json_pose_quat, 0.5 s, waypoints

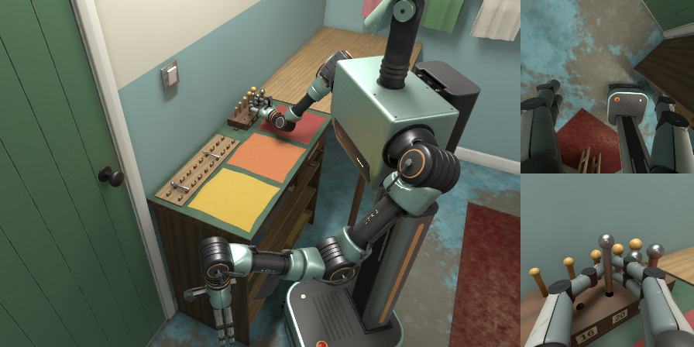R 216 -797 880, 39 -92 -2, -92 -39 0, 5, tips 0 -11 144, 12 11 146, -12 11 146. L 545 237 894, 0 0 -100, 0 -100 0, 126, tips 0 75 145, 12 -74 147, -12 -74 147. Base. Camera 581 764 1828, -19 -73 -66, -97 24 1
{"right": {"position": [0.216, -0.797, 0.880], "rotation": [0.387, 0.597, -0.394, 0.582], "gripper": 0.005, "thumb": [0.000, -0.011, 0.144], "index": [0.012, 0.011, 0.146], "middle": [-0.012, 0.011, 0.146]}, "left": {"position": [0.545, 0.237, 0.894], "rotation": [0.001, -1.000, 0.000, 0.000], "gripper": 0.126, "thumb": [0.000, 0.075, 0.145], "index": [0.012, -0.074, 0.147], "middle": [-0.012, -0.074, 0.147]}, "base": [0.000, 0.000, 0.000]}

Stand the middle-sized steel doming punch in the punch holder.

{"right": {"position": [0.215, -0.797, 0.868], "gripper": 0.000, "thumb": [0.000, 0.009, 0.135], "index": [0.012, -0.007, 0.138], "middle": [-0.012, -0.007, 0.138]}}
